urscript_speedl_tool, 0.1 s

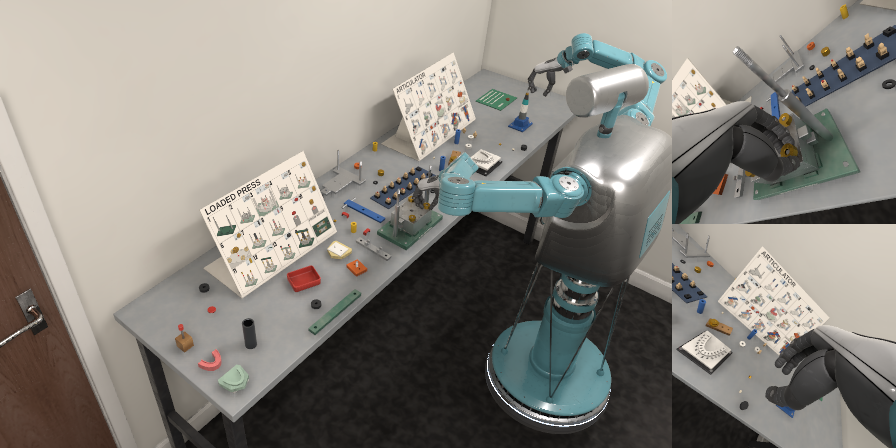R 741 1091 2046, 0 100 0, -75 0 66, 29, tips 15 25 124, 23 69 125, 7 69 125. L 305 1300 1640, 0 100 -1, 91 0 -41, 14, tips 16 -34 124, 24 -63 125, 6 -62 124. Base. Camera 1388, 0 64 76, 100 0 0

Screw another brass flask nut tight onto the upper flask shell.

speedl(in_tool([0.000, 0.000, 0.000, 0.00, 0.00, 0.00]), a=5) # right
rq_move(178) # right
set_thumb([0.000, 0.000, 0.000]) # right
set_index([0.000, 0.000, 0.000]) # right
set_middle([0.000, 0.000, 0.000]) # right
speedl(in_tool([-0.001, 0.000, 0.009, 0.03, 0.05, 1.79]), a=5) # left
rq_move(255) # left
set_thumb([-0.010, 0.030, 0.011]) # left
set_index([0.006, -0.013, 0.002]) # left
set_middle([-0.002, -0.011, 0.002]) # left
set_base([0.000, 0.000, 0.00])
